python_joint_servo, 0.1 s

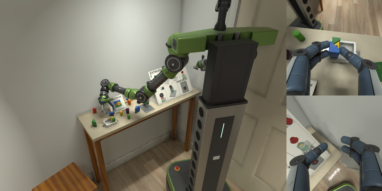R joints -12 -4 145 14 -82 108, 520 -158 1066, 72 -26 -64, -34 -94 0, 28, tips 0 -23 145, 12 22 147, -12 22 147. L joints 51 33 64 -58 -107 -148, 265 663 899, -66 -34 -67, -44 90 -3, 19, tips 0 18 145, 12 -17 146, -12 -17 146. Torso joints 603. Base. Camera -1005 622 1791, 85 -14 -51, -19 -98 -3
right.servo_j([-0.208, -0.065, 2.525, 0.243, -1.423, 1.890])
right.gripper.move(0.028)
right.move_thumb(0.000, -0.023, 0.145)
right.move_index(0.012, 0.022, 0.147)
right.move_middle(-0.012, 0.022, 0.147)
left.servo_j([0.899, 0.574, 1.114, -1.016, -1.875, -2.576])
left.gripper.move(0.019)
left.move_thumb(0.000, 0.018, 0.145)
left.move_index(0.012, -0.017, 0.146)
left.move_middle(-0.012, -0.017, 0.146)
torso.move(0.603)
base.move(0.000, 0.000, 0.000)

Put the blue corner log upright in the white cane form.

right.move_middle(-0.012, 0.023, 0.147)
left.servo_j([0.899, 0.575, 1.046, -0.999, -1.838, -2.515])
left.gripper.move(0.004)
left.move_thumb(0.000, 0.014, 0.144)
left.move_index(0.012, -0.014, 0.145)
left.move_middle(-0.012, -0.014, 0.145)
